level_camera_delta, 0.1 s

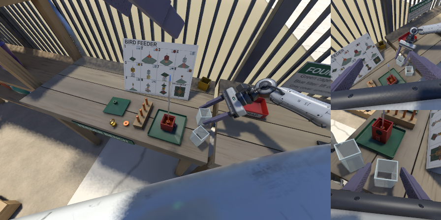R 194 480 322, -72 69 -1, -1 0 100, 78. L -34 60 244, 58 61 53, 67 1 -74, 128. Base. Head -12 54. Camera 542, 0 81 59, 100 0 0

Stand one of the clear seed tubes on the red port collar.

R497503500500500500500 L500500500 B500500500
